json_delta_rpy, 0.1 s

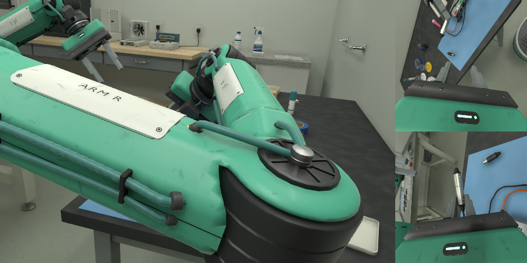R 501 -319 147, 25 72 -65, 44 -68 -59, 18. L 538 -102 215, 10 -63 -77, -51 63 -58, 50. Camera -86 -675 380, 84 41 -36, 46 -88 6

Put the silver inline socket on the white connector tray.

{"right": {"position": {"x": -1.3, "y": -13.3, "z": -0.7}, "rotation": {"roll": -1.8, "pitch": -0.1, "yaw": -3.4}, "grip": 0.00}}
